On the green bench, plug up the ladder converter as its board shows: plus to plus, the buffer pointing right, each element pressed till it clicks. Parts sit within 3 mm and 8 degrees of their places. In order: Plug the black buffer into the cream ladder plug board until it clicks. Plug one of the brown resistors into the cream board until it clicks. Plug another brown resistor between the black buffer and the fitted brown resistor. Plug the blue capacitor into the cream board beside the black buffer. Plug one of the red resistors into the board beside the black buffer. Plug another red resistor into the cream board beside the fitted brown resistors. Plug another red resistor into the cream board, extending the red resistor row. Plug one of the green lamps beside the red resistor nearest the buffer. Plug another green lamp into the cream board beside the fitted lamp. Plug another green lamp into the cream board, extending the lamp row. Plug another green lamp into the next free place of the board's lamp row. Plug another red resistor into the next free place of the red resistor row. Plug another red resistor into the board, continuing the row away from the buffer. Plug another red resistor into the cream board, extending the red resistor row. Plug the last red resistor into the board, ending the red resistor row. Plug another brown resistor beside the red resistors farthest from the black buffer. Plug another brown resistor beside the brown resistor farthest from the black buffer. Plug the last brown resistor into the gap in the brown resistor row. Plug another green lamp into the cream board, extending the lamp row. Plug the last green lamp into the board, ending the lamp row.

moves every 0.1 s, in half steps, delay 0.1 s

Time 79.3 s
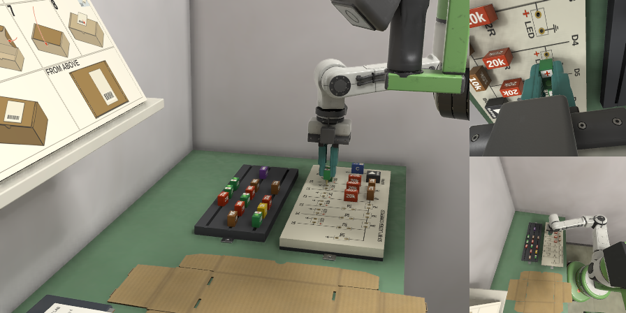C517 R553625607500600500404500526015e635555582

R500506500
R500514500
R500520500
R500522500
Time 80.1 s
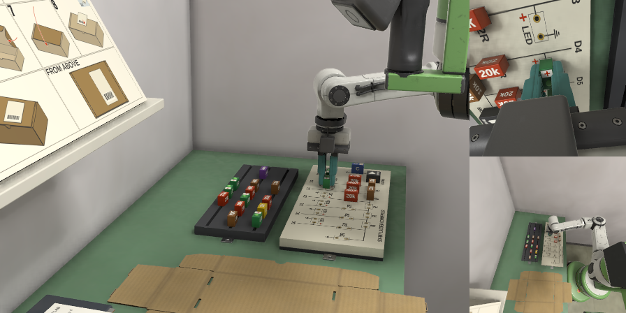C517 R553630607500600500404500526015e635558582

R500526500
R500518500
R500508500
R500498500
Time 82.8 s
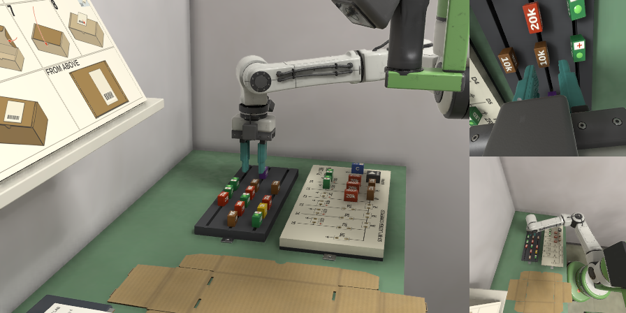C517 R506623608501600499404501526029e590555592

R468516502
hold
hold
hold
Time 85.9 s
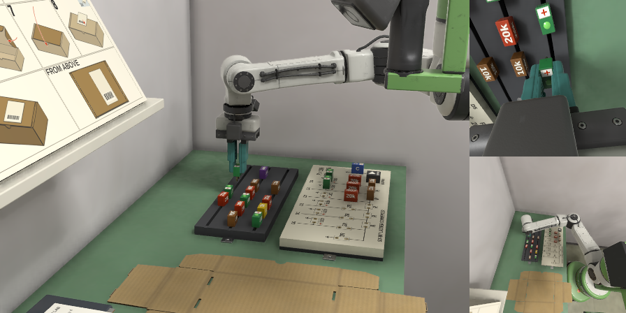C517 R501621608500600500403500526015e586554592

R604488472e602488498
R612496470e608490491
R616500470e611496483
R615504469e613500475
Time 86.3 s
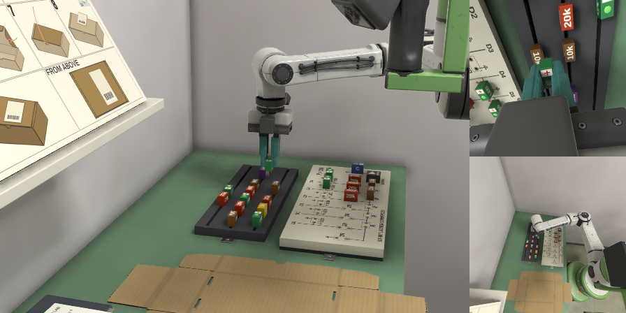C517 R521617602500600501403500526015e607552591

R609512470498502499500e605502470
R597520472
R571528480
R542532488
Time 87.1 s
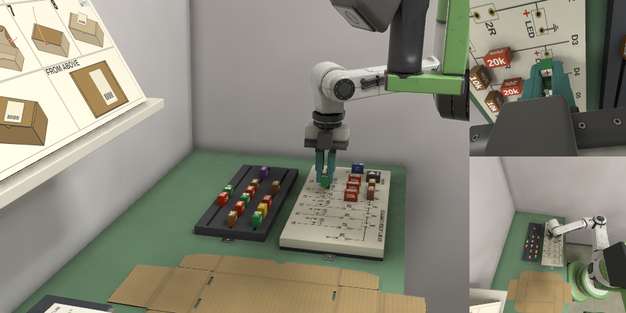C517 R550624594500600500404500526015e635555583

R500508500
R500518500
R500522500
R500522500
R500524500
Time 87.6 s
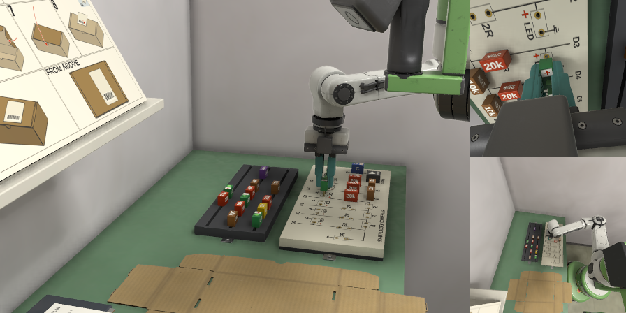C517 R550627594500600500404500526015e634557583

R500526500
R500526500
R500532500
R500526500
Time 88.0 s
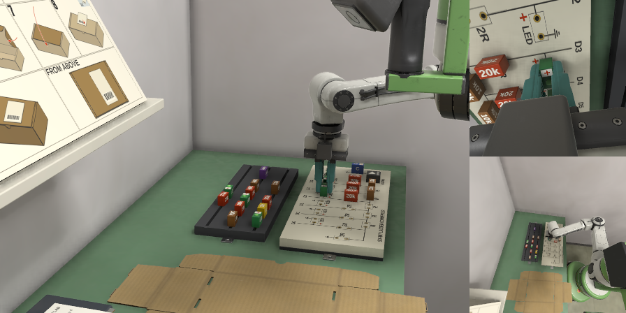C517 R550630594500600500404500526015e634559582

R500518500500500500500
R500506500
R500498500
R500496500
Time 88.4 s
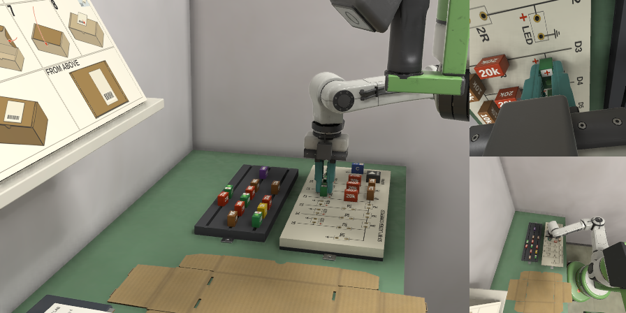C517 R550630594500600500404500526015e634560582

hold
hold
R500500500
hold
hold
hold
R500500500500500500514
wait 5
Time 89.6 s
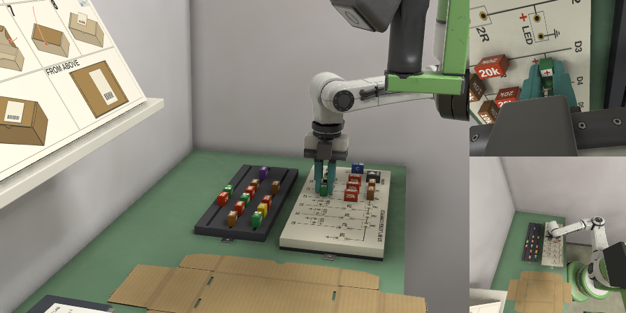C517 R550630594500600500404500526022e634560582

hold
hold
R500492500
R500474500
R496462500
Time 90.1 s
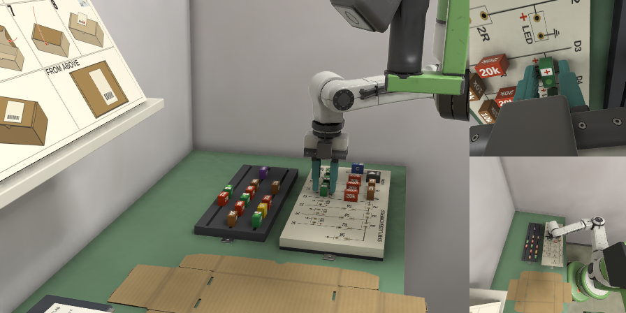C517 R550629594500600500404500526029e634559582

R483466501
R460478501500498500500
R429488501500496500500
R404496500500494500500
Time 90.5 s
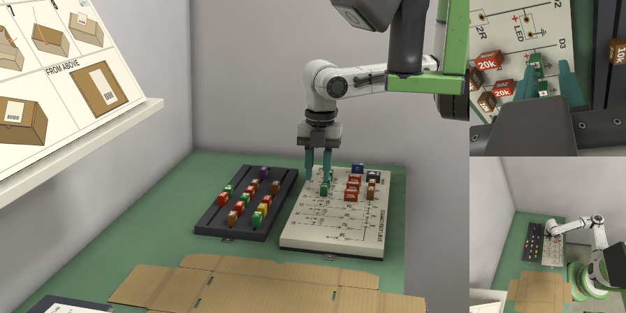C517 R544623594500600500403500525029e631556584

R387500501500494500500e391500532
R380500502500496500500e378498527
R378500501500496500500e379502518
R382498501502494501500e380504509
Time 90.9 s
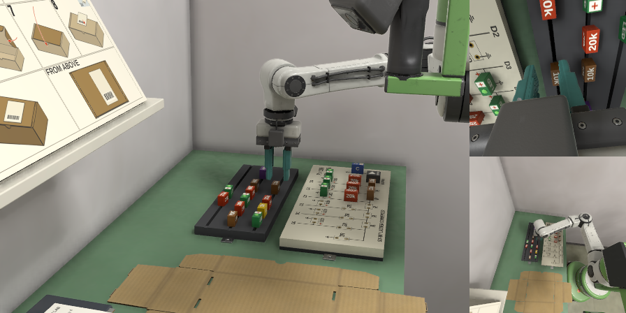C517 R519623595500600500402500522029e608556591

R390500501502494501500e390506501
R406502501e404504496
R436512501500498500500e436506494
R464516502
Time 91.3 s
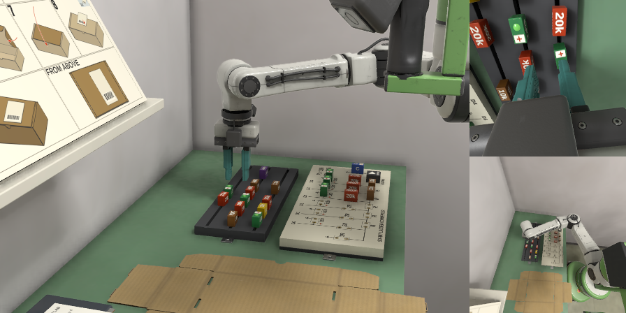C517 R498623595501600500402501519029e585557592

R485510502501498503500
hold
R502500501
hold
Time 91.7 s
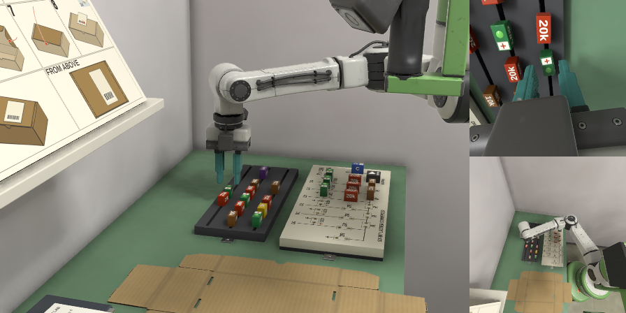C517 R495625595500600500402500518029e580558591

R501506498
R501522498
R500532500500498500500
R500528500
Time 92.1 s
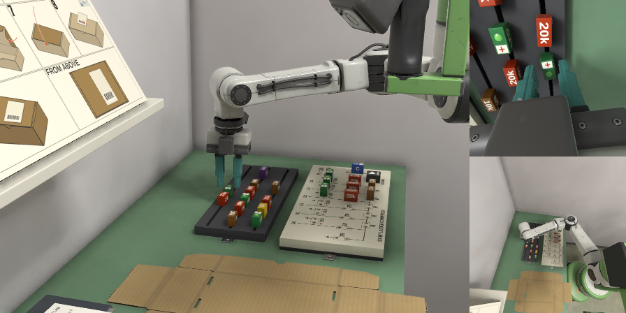C517 R495628595500600500402500517029e580559591

R501518498
hold
R500502500
R500500500500500500471
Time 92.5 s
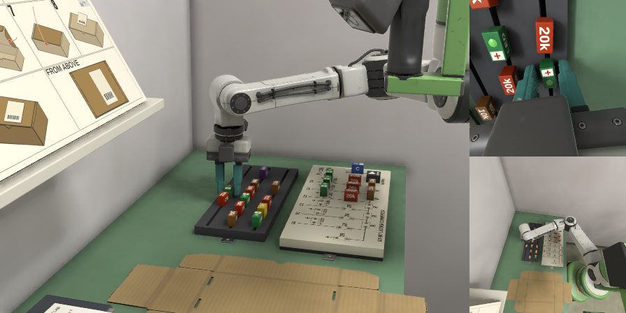C517 R495632595500600500401500517029e580562591

hold
hold
hold
hold
hold
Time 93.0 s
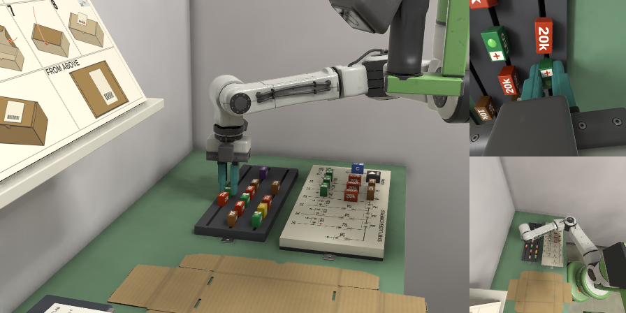C517 R494632595500600500401500517015e580562591

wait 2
R500478500
R503456499
R514442497e513464506
R530442493500502500500e531462507
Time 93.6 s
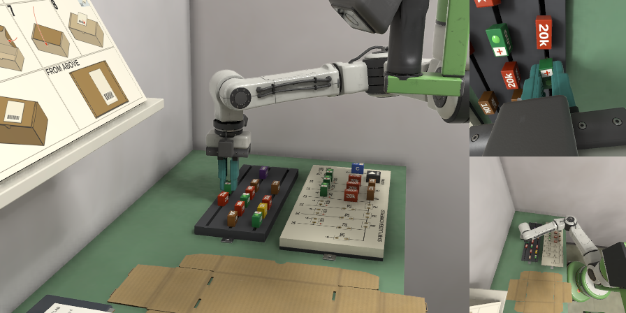C517 R495627595500600500401500517015e581560591

R558456486500504500500e559472508
R585474479498504499500e586486505
R603488473498506499500e598492501
R612496470500506500500e609496494
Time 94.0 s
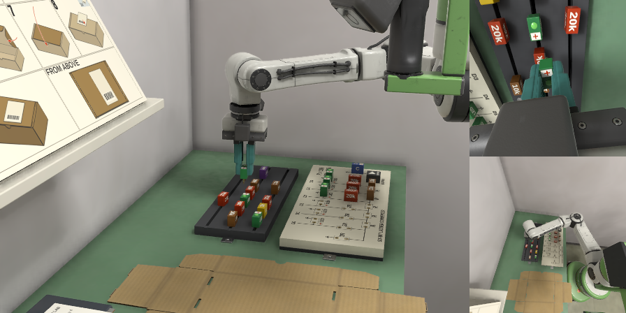C517 R506618592500600500402500519015e592554592

R616500470500506500500e612500486
R615502472498506499500e611500479
R608512472498506499500e605504473
R597522475498506499500
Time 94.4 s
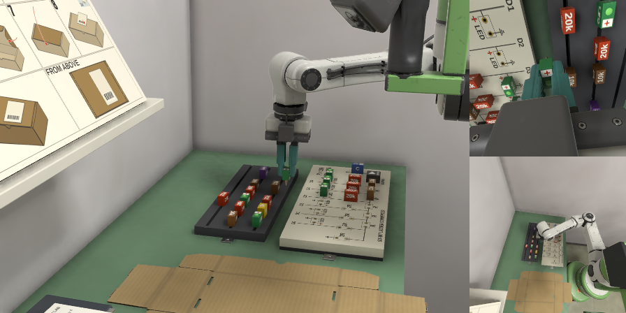C517 R530618586499600501403499523015e616554589

R570530481
R542532488
R520520494
hold
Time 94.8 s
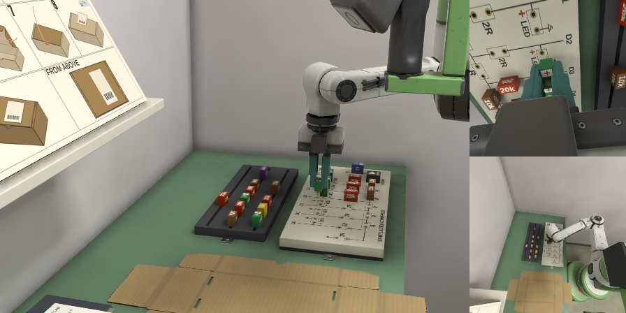C517 R545623582500600500403500526015e631557584

hold
hold
R500508500
R500518500
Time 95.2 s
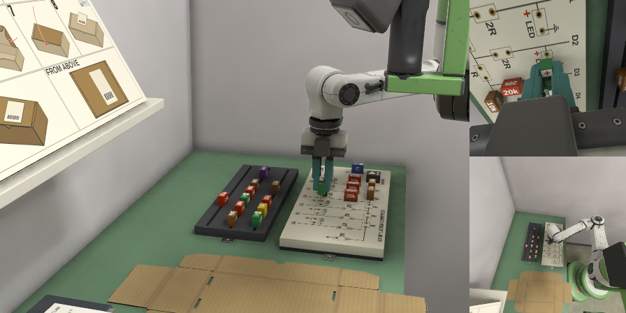C517 R546624582500600500403500526015e632558584

R500522500
R499522502
R500524500
R500524500
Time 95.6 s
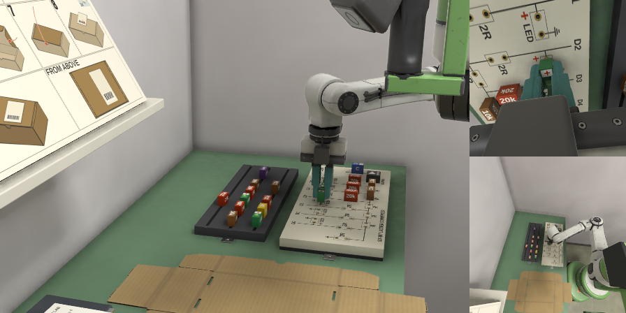C517 R546629582500600500403500526015e632560583

R500524500
R500530500
R500526500500502500500
R500516500
R500506500
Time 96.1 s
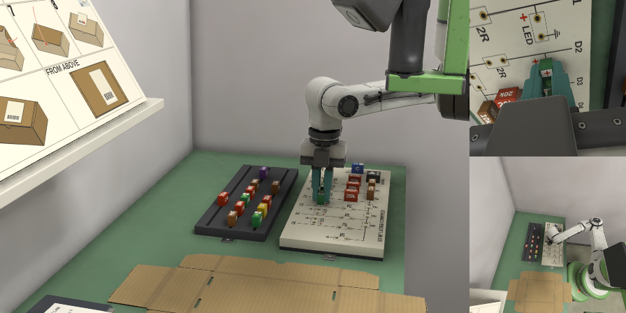C517 R546630582500600500403500526015e632562583

R500498500
R500496500
hold
hold
R500500500500500500500
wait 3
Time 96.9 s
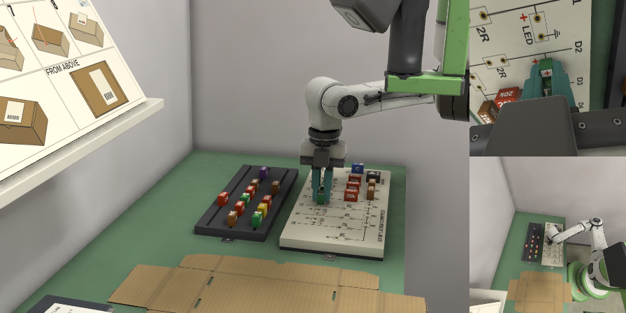C517 R546630582500600500403500526015e632562583

R500500500500500500514
hold
hold
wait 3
R500492500
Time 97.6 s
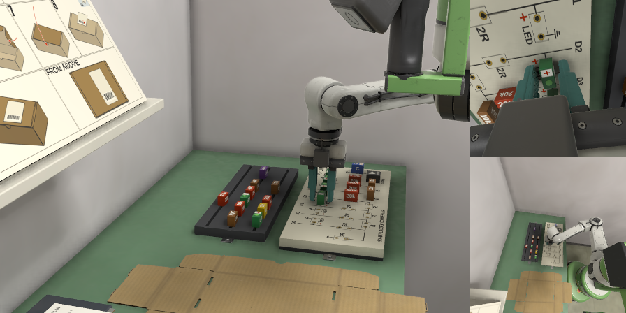C517 R546630582500600500403500526029e632562583

R500474500
R496462500
R483466501500502500500
R461476502
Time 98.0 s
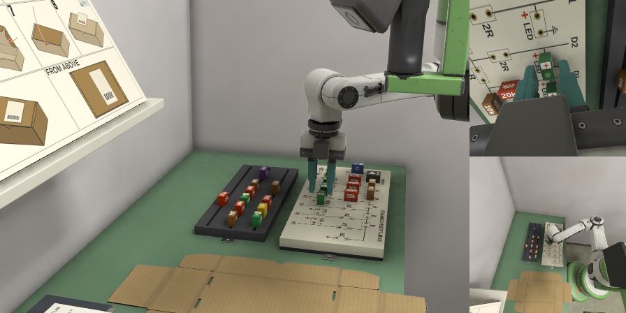C517 R546625582500600500403500526029e632559584

R431488502500504500500
R405496503500504500500
R387500504500506500500
R380500505500506500500e379500522
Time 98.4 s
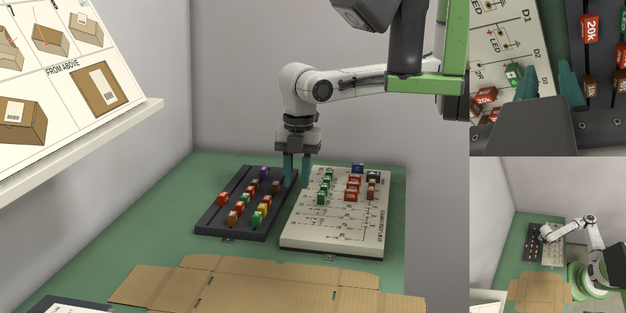C517 R529623582500600500404500529029e618558589

R379500503500506500500e377498514
R380500505502506501500e380502505
R387500504e392500497
R406502504502504501500
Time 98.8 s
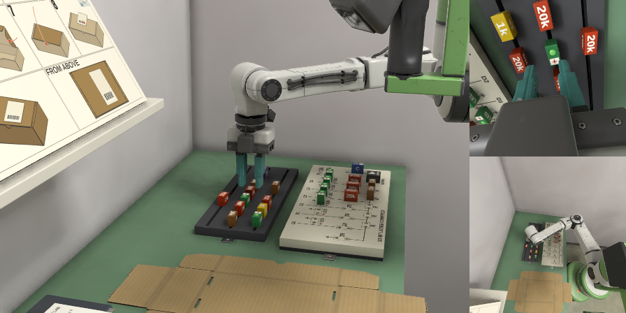C517 R504623583501600500406501533029e592559592

R435512503
R464516502
R486510501
R497502501
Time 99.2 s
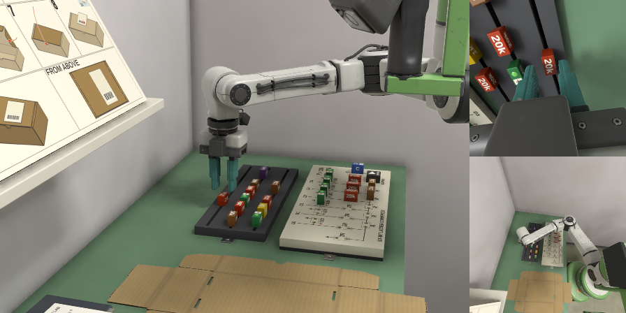C517 R491625584501600500406500534029e577560590

hold
hold
R501518498
R501534498
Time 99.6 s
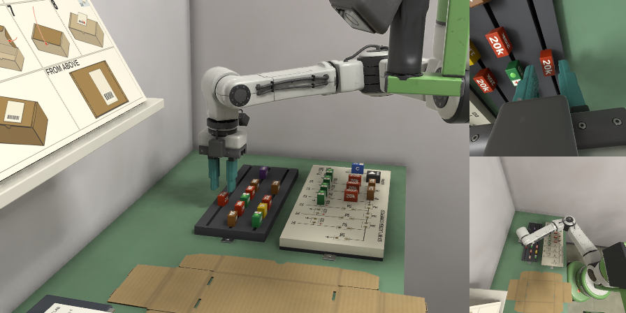C517 R491625584500600500406500534029e577560590

R500532500500498500500
R502520501
R502510501
R500504500
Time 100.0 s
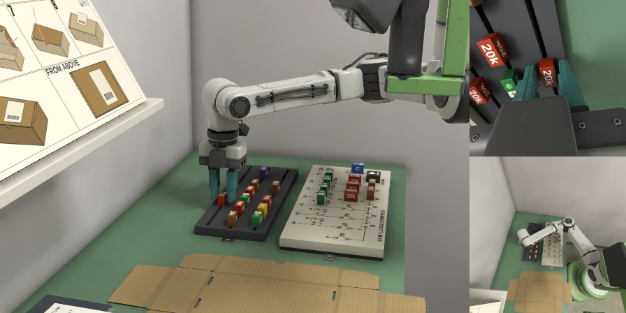C517 R492632584500600500406500533029e577564590

R500500500
R500500500500500500471
hold
hold
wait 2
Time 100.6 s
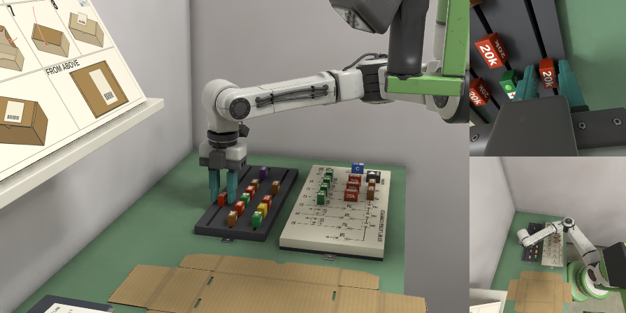C517 R492632584500600500406500533026e577564590

hold
hold
hold
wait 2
R500478500
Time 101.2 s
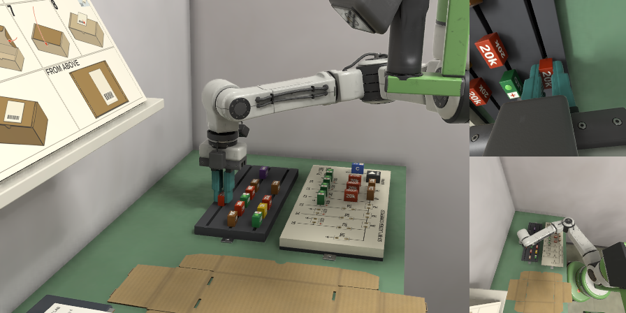C517 R491632584500600500406500533015e577564590

R503456499500502500500
R508442498500512500500e510464506
R515440498500524500500e515464507
R528440496500548500500e526472507
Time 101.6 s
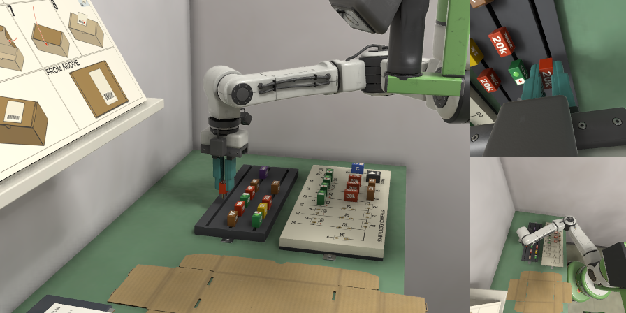C517 R493623584500600501408500539015e578560591

R544448494498570499500e542478507
R552468492497584501500e548488506
R556488492500590500500e553500504
R557500490500594500500e555504503
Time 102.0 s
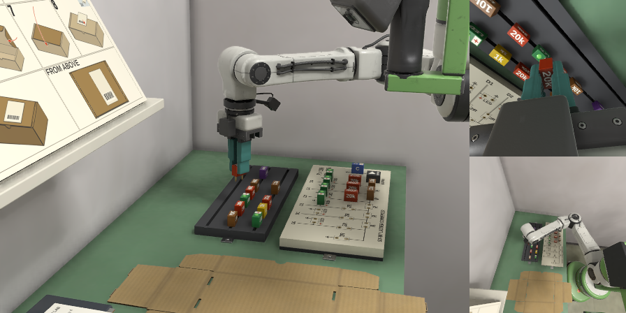C517 R502614582500600500440500580015e586555592

R559500491500594500500
R556500492498590499500
R549500492498580499500
R536500494500560500500
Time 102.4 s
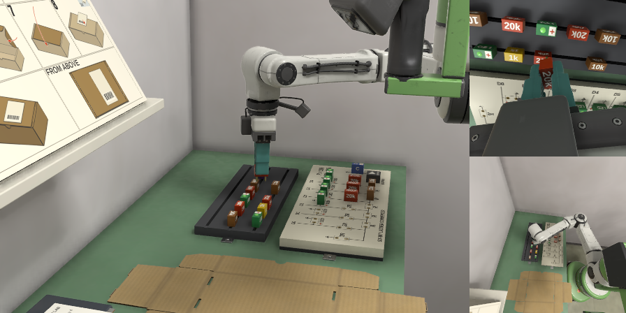C517 R514614580500600500502500600015e598557592

R521498496500538500500
R510500499500518500500e505496499
Re504490500
hold
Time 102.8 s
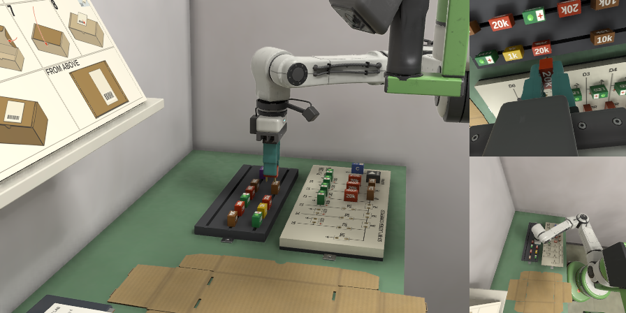C517 R518614580500600500526500596015e603558592

hold
hold
hold
B496500500
B486499500
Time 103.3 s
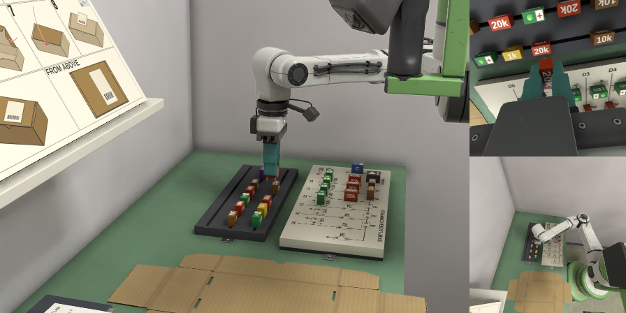C517 R518614580500600500526500596015e603557592

B471497500
B458495501
B449495501
B445495500
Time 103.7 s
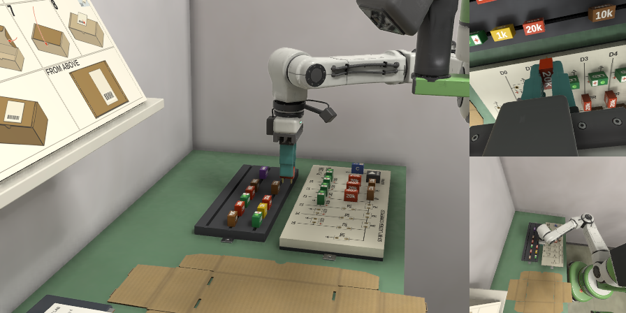C517 R529614578500600500526500597015e615557590

R501498498 B445495500
B450495501
B459495501
B472497500
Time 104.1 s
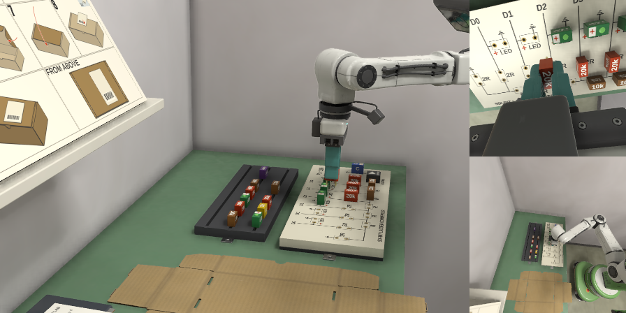C517 R553614573500600500526500597015e638557585

B486499500
hold
hold
hold
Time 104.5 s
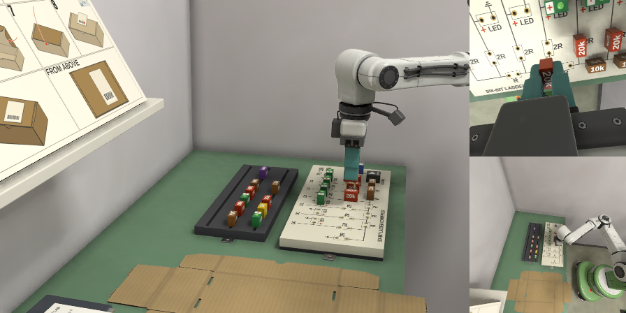C517 R560614572500600500526500597015e646557584

hold
R500508500
R500518500
R500536500
